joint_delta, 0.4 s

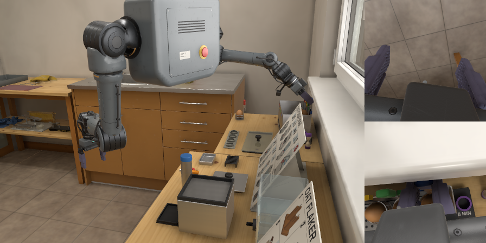R joints 58 47 124 101 37 -17 -75, -219 -737 198, -61 -35 -71, -49 87 -1, 21. L joints 6 -2 -19 83 3 -90 16, 450 111 -13, 0 0 -100, 0 -100 0, 94. Torso joints 478. Base. Camera -783 802 613, 65 -69 -31, -74 -68 -4

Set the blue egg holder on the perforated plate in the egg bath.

R486491538485461503529492 B500500500
